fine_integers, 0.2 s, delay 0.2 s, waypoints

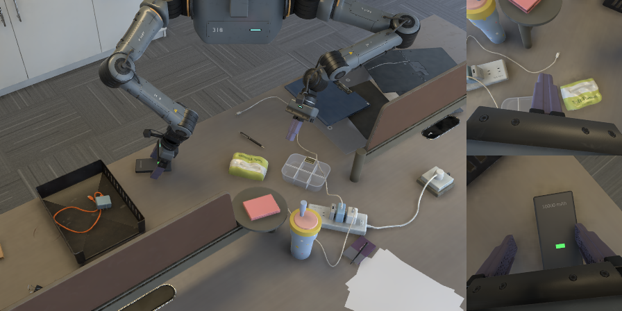R 337 -314 30, 0 -48 -88, -100 -8 4, 94. L 415 172 245, 52 -39 -76, -65 -76 -5, 0. Base. Camera 1783 -77 1519, -71 3 -71, 3 100 1
33655,-31414,2989,20176,-18506,4709,9400,41486,17192,24469,25992,-9950,9790,0,0,0,0

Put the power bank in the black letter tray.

33155,-31401,4489,20280,-18794,5121,9400,41333,17314,24472,25998,-9963,9824,0,-2,3,4
